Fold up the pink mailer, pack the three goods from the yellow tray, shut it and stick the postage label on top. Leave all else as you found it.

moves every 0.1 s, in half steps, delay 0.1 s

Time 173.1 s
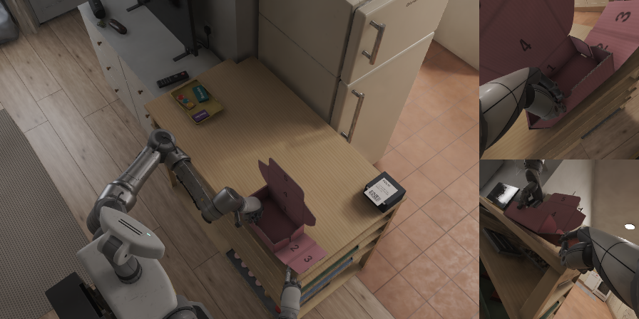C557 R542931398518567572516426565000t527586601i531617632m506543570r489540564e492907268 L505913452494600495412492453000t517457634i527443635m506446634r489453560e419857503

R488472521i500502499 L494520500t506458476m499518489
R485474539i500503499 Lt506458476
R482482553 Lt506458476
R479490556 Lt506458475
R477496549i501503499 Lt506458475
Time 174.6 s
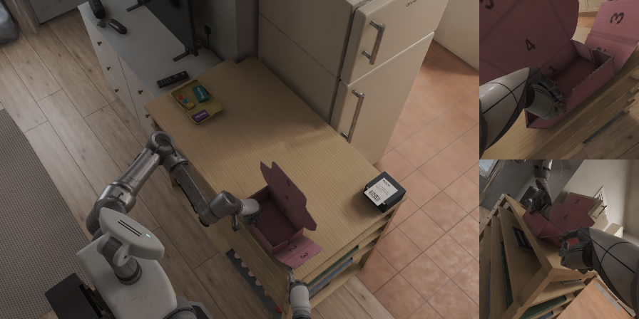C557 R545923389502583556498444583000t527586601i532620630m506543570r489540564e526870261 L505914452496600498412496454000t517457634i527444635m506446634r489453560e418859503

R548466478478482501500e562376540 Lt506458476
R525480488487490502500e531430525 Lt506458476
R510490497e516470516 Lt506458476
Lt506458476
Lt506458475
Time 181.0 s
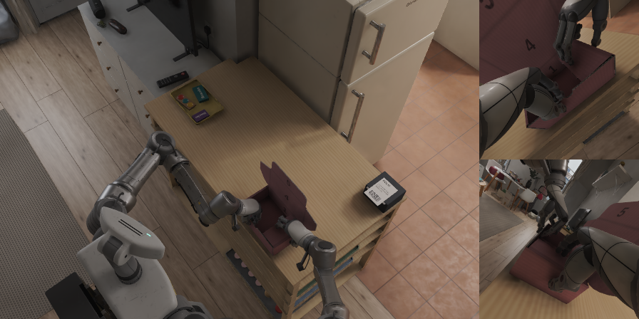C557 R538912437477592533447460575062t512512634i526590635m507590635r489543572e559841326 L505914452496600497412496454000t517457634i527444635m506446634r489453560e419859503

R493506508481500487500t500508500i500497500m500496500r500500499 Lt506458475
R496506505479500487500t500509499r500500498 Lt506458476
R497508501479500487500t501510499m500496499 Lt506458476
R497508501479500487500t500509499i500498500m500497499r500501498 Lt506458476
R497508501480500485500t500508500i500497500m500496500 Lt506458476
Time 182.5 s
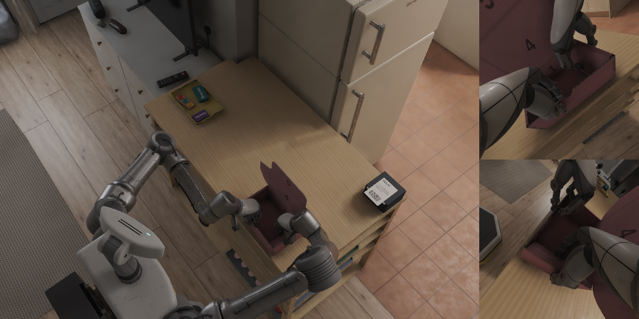C557 R539917436512598484444520580037t514525634i525578635m507579635r489544568e549804363 L505914452497600497411496454000t517457634i527443635m506446634r489453560e419859503

R504498495t498510498i500494500m500494499r500500499 Lt506458476
R504498495t497510498i500493500m500493499 Lt506458476
R503498497t497511497i500493499m500493499 Lt506458475
R503498497t497512497i499492498m500493499 Lt506458475
R503498497t497513497i499492498m500494499r500500499 Lt506458476
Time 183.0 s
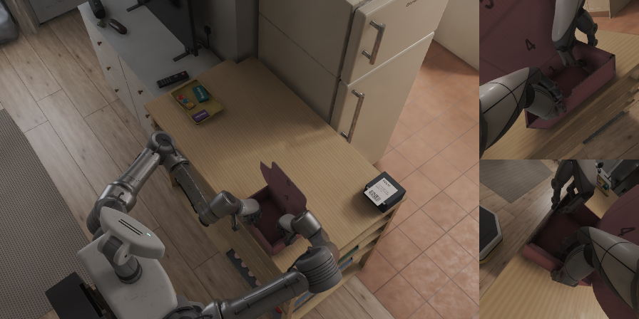C557 R540917435512598483444521580025t516531633i525573635m507573634r489544567e549804362 L505914452496600497411496454000t517457634i527444635m506446634r489453560e419859503

Rt496513497i499493499m500494499 Lt506458476
Rt496514496i499492498m499493498r500501499 Lt506458476
Rt496515495i499490498m499491497 Lt506458475
Rt496517495i499489498m499490497 Lt506458475
Rt496519494r500500499 Lt506458475
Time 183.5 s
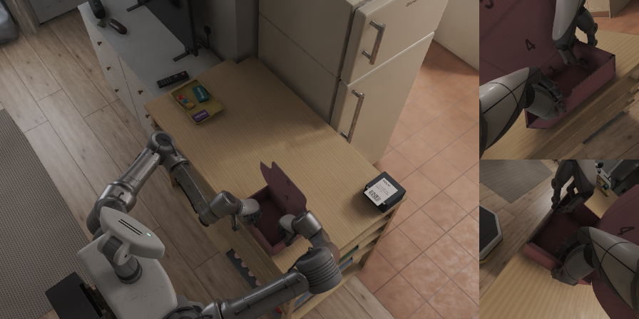C557 R540917435512598483444520580020t516534633i525569635m507571634r489545565e549804362 L505914452496600497411496454000t517457634i527444635m506446634r489453560e419859503

R501500498t496521493i499489497m500490497 Lt506458476
Rt496523492i499488496m500489496 Lt506458476
Rt496524491m500488496 Lt506458475
R501500498t495525491i498487496r500500499 Lt506458475
R502498494t495526490m499487495 Lt506458475
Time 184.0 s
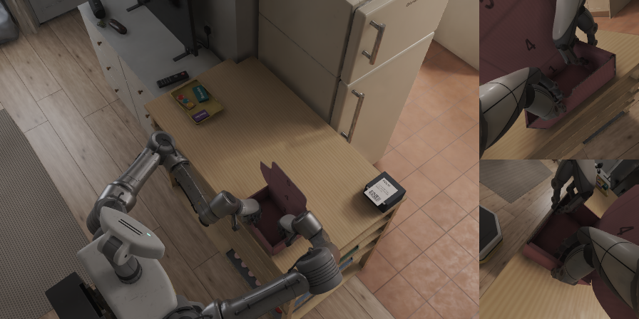C557 R540917435512598484444520580018t516534633i526568635m507569635r489545564e549804362 L505914452496600497411496454000t517457634i527444635m506446634r489453560e419859503

R505498491t495527490i498487496 Lt506458476
Rt495527489i498485495m499486494r500501499 Lt506458476
Rt495526489m500484494 Lt506458475
Rt494526488i498484494m500485493 Lt506458475
Rt494528488i497483494m499484494 Lt506458476
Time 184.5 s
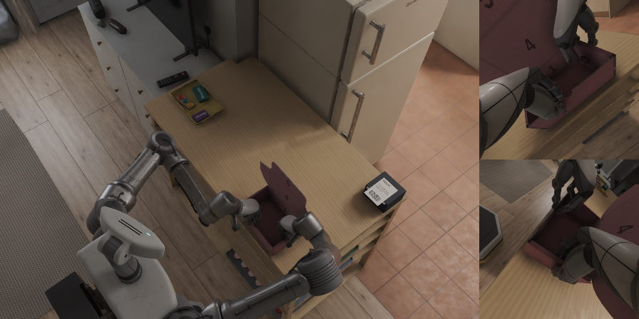C557 R541917434512598484444520580012t517538633i526566635m507567634r489546563e550804361 L505914452497600497411496454000t517457634i527444635m506446634r489453560e419859503

Rt494527488 Lt506458476
R498498499501500503500t493526488m499491497r500500499 Lt506458476
R501498498514500509500t494528487i498486495m500489495 Lt506458475
R501498496524500517500t493529486 Lt506458475
R503498492529500520500t494531484i498485494m499488494 Lt506458476
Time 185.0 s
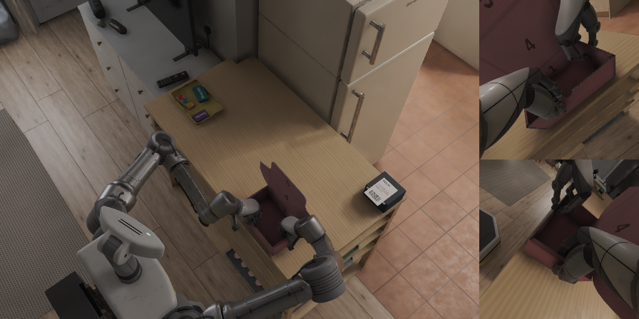C557 R541917434507599490443512581004t517541632i525561634m507562633r489546562e552806357 L505914452497600497411496454000t517457634i527444635m506446634r489453560e419859503

R503500492530500523500t493532484i497484493m498487494 Lt506458476
R502500494530500523500t493532484i497483493m498486493r500501499 Lt506458476
R504500495531500521500t493532483i497482492m499484492 Lt506458476
R502500494531500521500t493533483i497481492m500483491 Lt506458476
R504502495529500520500t494534482 Lt506458476
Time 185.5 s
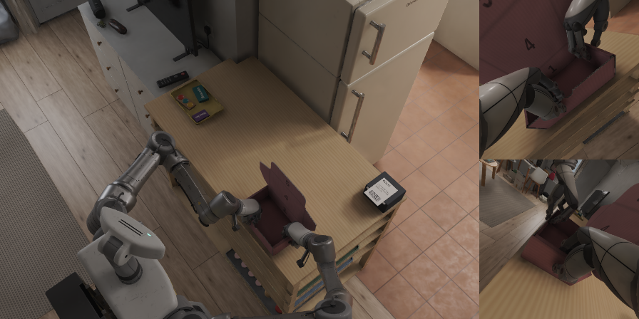C557 R542917433488598518443478580003t518543631i526562635m506562634r489547561e559827334 L505914452496600497412496454000t517457634i527444635m506446634r489453560e419859503

Rt494534482i496480491r500500499 Lt506458476
R499500497506502506500t494533482i497479490 Lt506458475
Rt493532483 Lt506458476
Rt493532483 Lt506458476
R497498501494500498500t493530485i496481492m495484491 Lt505460477i494518491m499517489
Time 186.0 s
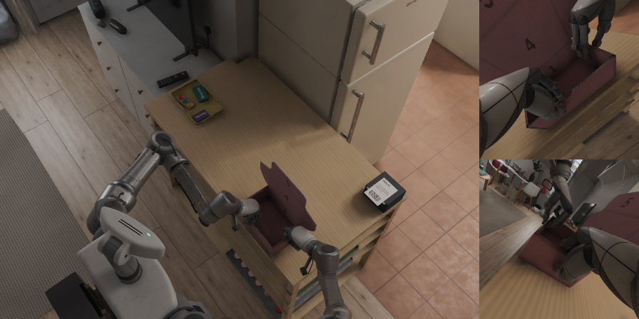C557 R542917433481594528446466577002t518544631i527562635m511563635r489547561e559839325 L505914452496600497411496454000t517457634i527444635m506446634r489453560e419859503

R491500508476498483500t492527487i496484493m495485492 Lt505463480i495516492m499516491
R488500511461498472500t491525488i496485493m496486492 Lt504465482i495515493m499515492
R490502511460500474500t491524489i496486494 L496520501499500502500t504466483i494514493m499514492
R492506510471500480500t490524489i497487495m498488493 Lt504467484i494513494m499513493
R496512505485500489500t490525489i497489496m498490495 Lt504468485
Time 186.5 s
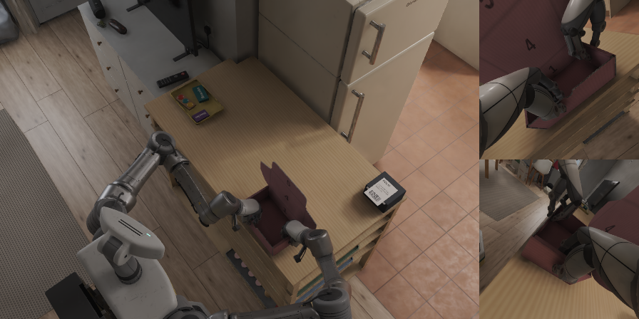C557 R541917433497600504443495582003t517541632i526561634m508561634r489547560e558821340 L505914452496600498412496454000t517457634i526443635m507446634r489453560e419859503

R499516502t490525489i498490496 Lt504469485m498513493
R500522500t490525489 Lt504469485i496513494
R500526500t503527489i497488495m499490495 Lt504470486
R499530502t503526489 Lt503470486
R500530500t503527489 Lt503471486
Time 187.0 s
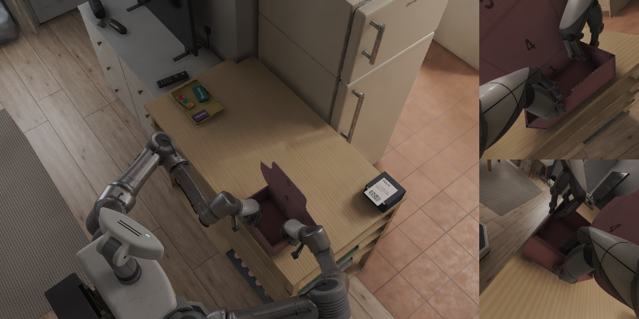C557 R541918434500600501443499582003t517541632i525560634m506560633r489547560e557817345 L505914452496600498412496454000t517457633i526443635m504445634r489453560e419859503

R500530500t503527488 Lt503471486
R500530500t503527489 Lt503471486
Rt503527489 Lt503471486
R500530500t503527489 Lt503471486
Rt503527489 Lt503471486
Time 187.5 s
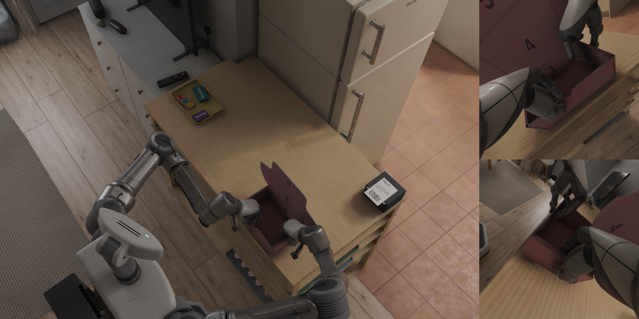C557 R541918434501600501442500582003t517540633i524559634m506560632r489547559e557817346 L505914452497600498411496454000t517457633i526443635m504445634r489453560e419859503

Rt503528489 Lt503471486
Rt503528488 L497518503t503471486
Rt503528488 Lt503471486
R501528498t502521492i499492497m500494498r500500501 Lt504466483i496516493m501515492
R501522498t501507498i500497499m500498499 Lt505460477i495519491m501518489
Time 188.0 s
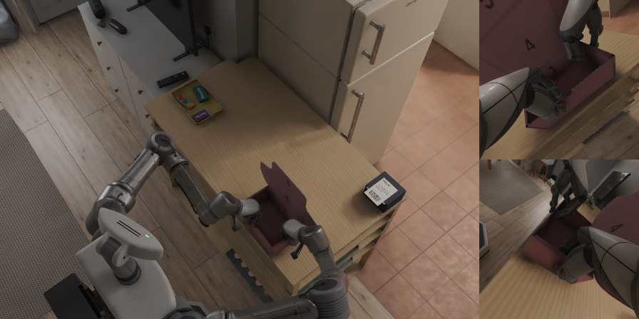C557 R541918434501600501442500582004t517539633i524559634m506559632r489547559e557818346 L505914452497600497411496454000t517457633i526443635m504445634r489453560e419859503

R501516498t500499500i500501500m500501500r500500501 Lt506459476i495520490m500519488
R501502498r500500501 Lt506459476
R501482498m500501500r500500501 Lt506459476
R500456500499502504500t500500499i500501500m500501500 Lt506459476
R499436497501506504500t500498500i500503500m500503500 Lt506459476i497520490
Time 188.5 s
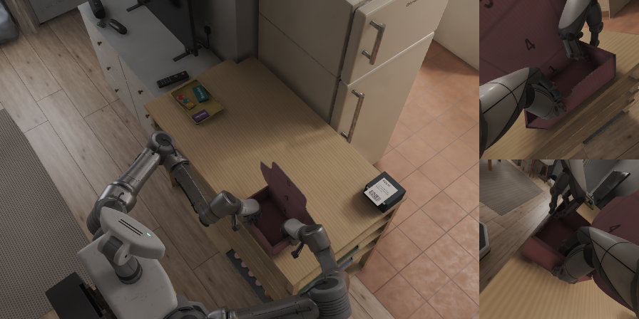C557 R541916434500600500443500582008t516537633i525561634m506561633r489547560e557816346 L505914452496600497411495454000t517456633i523443635m507445634r489453560e419859503

R503428492503514510500t499492500i500509500m500508501r500498503 Lt506459476
R511430485505526516500t498489501i500513501m500515502r500497506 Lt506459476
R529438463508542526500t498487501i501514501m500515502r500497507 Lt506459476
R543446443511556535500t498488500i501513501m500514501r500498507 Lt506459476
R551464431514564541500t498488500i501512500m501511500r500499506 Lt506459476
